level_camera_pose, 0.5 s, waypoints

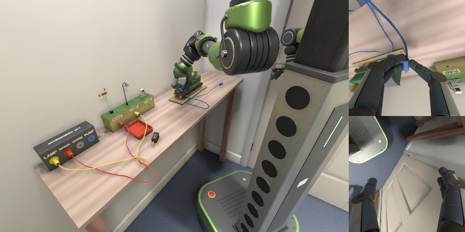R 527 380 808, 5 94 33, -6 -32 94, 126, tips 0 -75 146, 12 74 147, -12 74 147. L 16 357 772, -9 96 25, -90 3 -43, 6, tips 0 11 145, 12 -12 147, -12 -13 147. Base. Camera 464, -3 55 83, 100 5 0
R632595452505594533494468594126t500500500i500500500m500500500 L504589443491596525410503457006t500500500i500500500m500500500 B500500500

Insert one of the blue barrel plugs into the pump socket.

R632595452504594533494468594126 L475602428497600503428500431000t500489495i500510496m500510496
